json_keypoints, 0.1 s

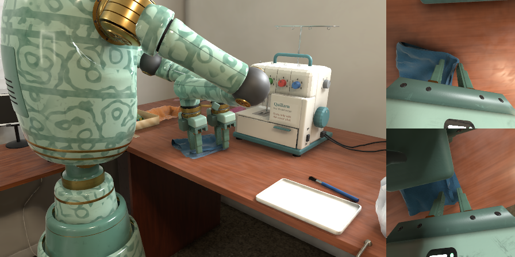R 350 -106 26, 14 -2 -99, -11 -99 1, 30. L 457 -118 24, 11 -1 -99, -10 -99 0, 30. Base. Camera -243 -908 416, 56 77 -31, 81 -59 0
{"right": {"points": [333.4, -103.8, 144.5, 352.4, -81.5, 25.4, 347.0, -131.5, 25.8]}, "left": {"points": [444.1, -117.0, 143.1, 454.5, -143.4, 23.8, 459.8, -93.2, 23.8]}, "base": [0.0, 0.0, 0.000]}

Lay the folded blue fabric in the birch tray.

{"right": {"points": [332.2, -113.5, 144.5, 351.0, -91.3, 25.4, 345.6, -141.3, 25.8]}, "left": {"points": [443.5, -126.7, 143.6, 454.4, -153.2, 24.3, 459.6, -103.0, 24.4]}, "base": [0.0, 0.1, 0.000]}
